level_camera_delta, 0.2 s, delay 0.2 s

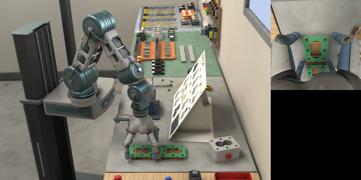R -18 882 1247, 0 100 0, 77 0 64, 133, tips 0 -76 157, 76 0 157, 0 76 157, -76 0 157. Base. Camera 1713, -2 44 90, 100 5 0

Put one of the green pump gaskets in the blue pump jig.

R500511501500500500501t500500499i500500500m500500500r500500500 B500500500
